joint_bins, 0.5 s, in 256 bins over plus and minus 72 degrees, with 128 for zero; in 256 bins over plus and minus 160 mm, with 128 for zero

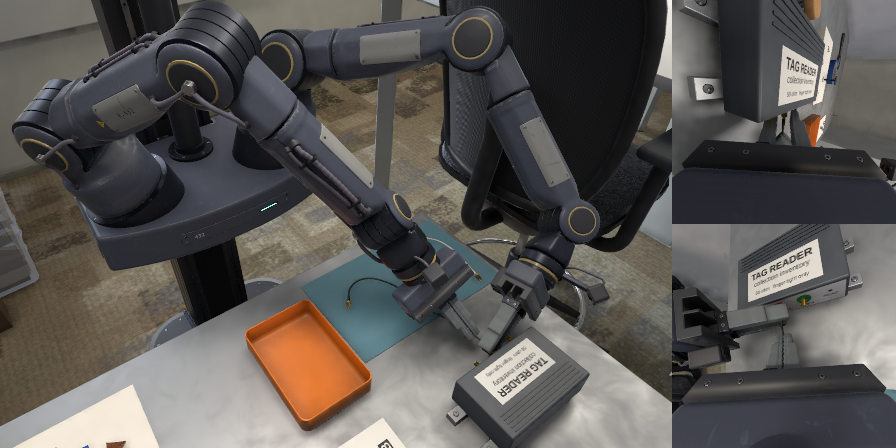R joints -37 74 -3 80 68 -18 146, 576 182 40, 62 31 -73, 0 -92 -39, 1. L joints 26 66 9 63 36 61 141, 616 187 42, 18 -83 -52, 0 -53 85, 17. Torso joints 535. Base. Camera 835 -235 662, -62 42 -66, 58 82 -2

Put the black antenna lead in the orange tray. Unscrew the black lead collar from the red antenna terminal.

128 128 128 128 128 128 128 0 116 119 118 137 121 114 135 33 128 128 128 128
